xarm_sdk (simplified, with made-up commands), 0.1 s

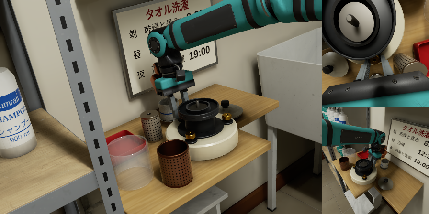R 790 58 74, -14 2 -99, 19 98 0, 31. Camera 59 667 518, 74 -54 -40, -64 -75 -16
arm.set_servo_cartesian([790.3, 57.8, 73.8, -179.8, -8.0, 169.2])
arm.set_gripper_position(239)

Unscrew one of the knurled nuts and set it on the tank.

arm.set_servo_cartesian([788.6, 54.5, 74.7, -179.8, -8.0, 136.7])
